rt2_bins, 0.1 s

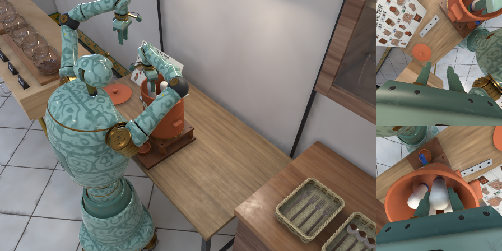R 412 50 390, 0 0 -100, 27 96 0, 41. L 410 268 569, -7 10 -99, -85 -52 0, 39. Base. Camera -256 -1067 1429, 44 54 -72, 77 -64 -1

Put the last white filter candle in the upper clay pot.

0 128 128 127 128 128 146 173 128 128 128 128 128 128 164 128 128 128
